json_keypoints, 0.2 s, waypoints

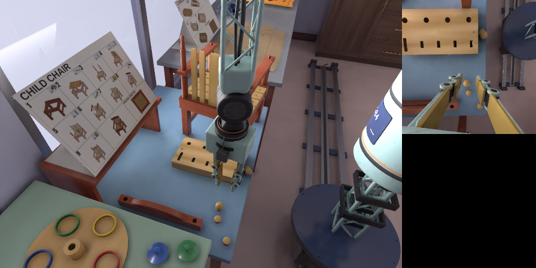R 560 283 121, -2 -1 -100, -99 15 2, 41. Base. Camera 479 778 819, 24 -68 -70, -94 -33 0
{"arm": {"points": [561.9, 284.9, 241.2, 589.8, 278.8, 120.7, 529.5, 287.8, 121.7]}, "base": [0.0, 0.0, 0.000]}

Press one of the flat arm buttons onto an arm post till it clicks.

{"arm": {"points": [569.8, 306.6, 209.2, 599.9, 301.4, 89.2, 539.5, 310.5, 89.2]}}
